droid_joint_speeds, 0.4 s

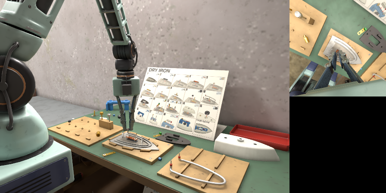R joints 20 24 29 124 -19 37 -25, 418 37 920, 0 0 -100, 74 -68 0, 12. Torso joints 369. Base. Camera -108 -480 1204, 75 62 -23, 63 -78 -2

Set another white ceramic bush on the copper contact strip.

[-0.02, 0.03, -0.02, 0.01, -0.02, -0.03, 0.02, 1.00, 0.000, 0.000, 0.000, 0.000]
